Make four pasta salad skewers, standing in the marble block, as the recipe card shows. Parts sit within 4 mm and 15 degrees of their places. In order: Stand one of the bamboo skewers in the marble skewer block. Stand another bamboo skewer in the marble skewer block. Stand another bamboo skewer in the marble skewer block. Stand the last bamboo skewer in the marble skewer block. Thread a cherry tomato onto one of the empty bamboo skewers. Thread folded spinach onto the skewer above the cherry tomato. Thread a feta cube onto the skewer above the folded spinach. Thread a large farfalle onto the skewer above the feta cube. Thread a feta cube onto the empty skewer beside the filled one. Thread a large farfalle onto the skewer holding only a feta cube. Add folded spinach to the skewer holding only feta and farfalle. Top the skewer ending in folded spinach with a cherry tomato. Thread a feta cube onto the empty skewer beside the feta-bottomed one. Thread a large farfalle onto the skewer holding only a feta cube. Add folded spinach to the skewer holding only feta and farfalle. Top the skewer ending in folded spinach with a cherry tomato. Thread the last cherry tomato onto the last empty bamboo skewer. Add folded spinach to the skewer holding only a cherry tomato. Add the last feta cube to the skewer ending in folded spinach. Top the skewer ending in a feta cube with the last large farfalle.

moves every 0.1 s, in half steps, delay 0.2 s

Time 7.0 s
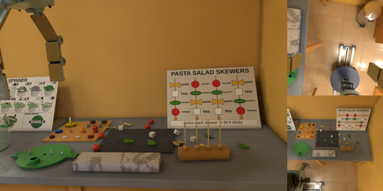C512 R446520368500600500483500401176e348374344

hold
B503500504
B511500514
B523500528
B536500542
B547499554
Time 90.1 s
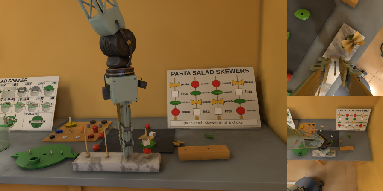C512 R483584436500600500528500404029e438400393

hold
R500478500
R500452500500498500500
R500422500500492500500
R507410505500486500516
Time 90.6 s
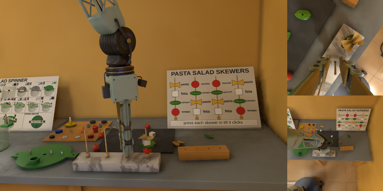C512 R483580436500600500528500404029e435397391

R532416524500482500500
R559438542498480500500
R579484557498480502500
R588520562498480502500
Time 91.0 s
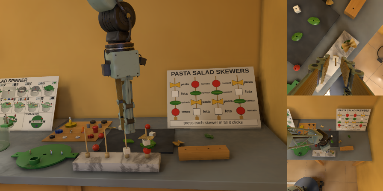C512 R487564439501600501537501407041e430391385

R590542564500480500500
R590550564502480498500
R588550562502480498500
R588552562503480495500
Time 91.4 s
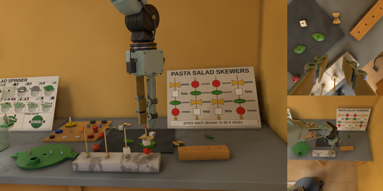C512 R507569453498600499552500415045e444405396

R583552561503480495500
R576548554503482495500
R565540547503486495500
R552534539503490495500
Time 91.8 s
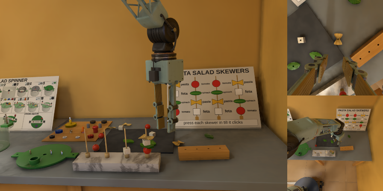C512 R522577464498600499563500422045e453417403

R536522525503494495500
R525516517503496495500
R511508508
hold
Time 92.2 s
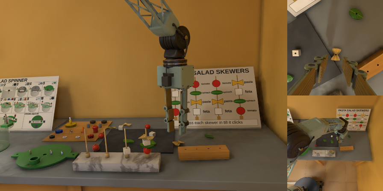C512 R531584471498600499568500426045e461428409

hold
hold
R501512496501500506500
R503522493502500514500
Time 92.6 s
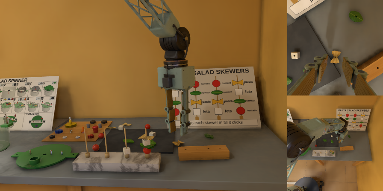C512 R532584472500600500568500427045e461429409

R505532493505500521500
R503534493506500525500
R499534496505500520500
R498534498502500512500
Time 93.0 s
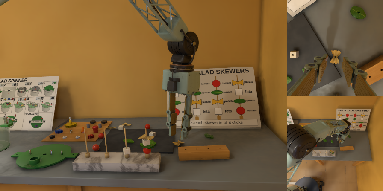C512 R533588471490599501568508427045e466434409

R496524501
R498518500
R498508500502500500500
hold
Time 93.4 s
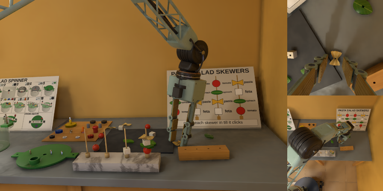C512 R532595470482598502567514427045e473442409

hold
R500500500500500500460
R500500500500500500460
R500500500500500500460
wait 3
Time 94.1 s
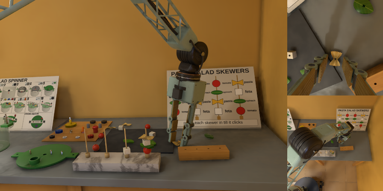C512 R532595470482598503567514427045e473441409

R500500500500500500460
R500500500500500500469
hold
hold
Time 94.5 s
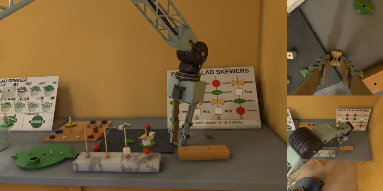C512 R532595470482598503567514427030e473441409

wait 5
R498484498500504498500
R491468495499512496500
R478456485495522495500
R464458477493532497500
R453458470492538497500
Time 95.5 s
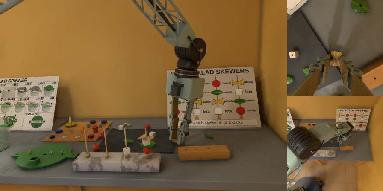C512 R531591470484599504563513423030e471438408

R450456465490538497500
R450458465490538499500
R451462467490538499500
R451462469492540499500
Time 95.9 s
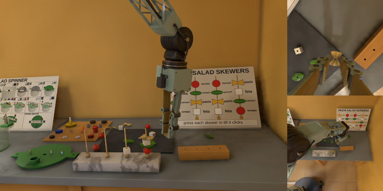C512 R520581462489599503537506407030e460421402

R451462469492540497500
R451460469493540497500
R449460469495540497500
R451460467495538497500
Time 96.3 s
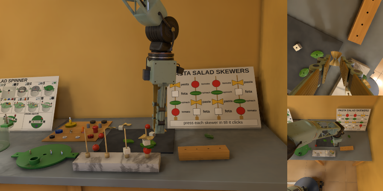C512 R510573456493600502508502400030e450410397

R450460465495538497500
R449464465496540499500
R447466465496540499500
R445470466496538499500
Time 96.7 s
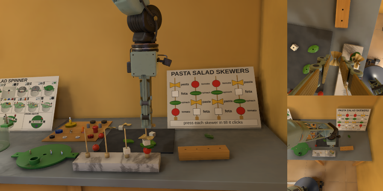C512 R499565449497600502479501402030e439399390

R445474466498538498500
R451482467498534498500
R457488470498526500500
R464494477496518503500
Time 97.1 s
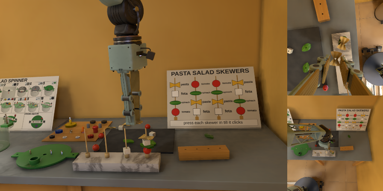C512 R489560442500600502456502410030e431392385

R471498482496512503500
R482500490498508502500
R491500493498504502500
hold
